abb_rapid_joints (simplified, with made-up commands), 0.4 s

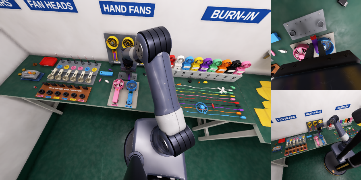R joints -31 52 74 0 54 31, 509 269 89, 0 0 -100, 0 -100 0, 17. Torso joints 535. Base. Camera 8 162 743, 49 6 -87, 11 -99 0
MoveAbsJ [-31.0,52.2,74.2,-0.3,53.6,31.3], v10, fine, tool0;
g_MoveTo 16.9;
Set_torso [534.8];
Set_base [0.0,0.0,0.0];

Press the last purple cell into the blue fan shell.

MoveAbsJ [-36.3,41.9,95.0,-0.2,43.3,36.6], v300, fine, tool0;
g_MoveTo 12.1;
Set_base [0.1,0.0,0.0];
